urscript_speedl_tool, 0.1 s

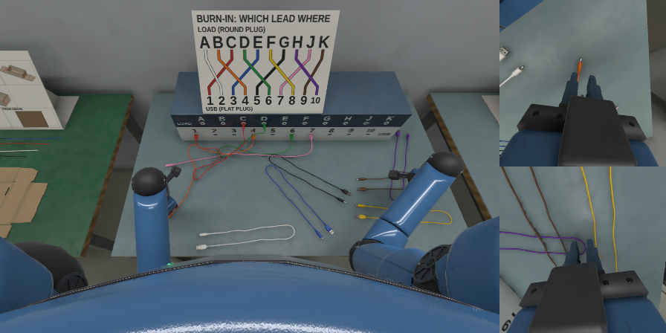R 545 754 283, 17 99 -2, -11 0 -99, 17. L -277 733 231, -16 99 1, -78 -13 61, 21. Base. Head 0 62. Camera 803, 0 88 47, 100 0 0

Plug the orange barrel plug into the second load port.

speedl(in_tool([-0.040, 0.002, 0.072, 0.01, 0.04, -0.07]), a=5) # right
rq_move(208) # right
speedl(in_tool([0.000, 0.000, 0.000, 0.00, 0.00, 0.00]), a=5) # left
rq_move(199) # left
set_base([0.000, 0.000, 0.00])
set_head([0.00, 0.00])
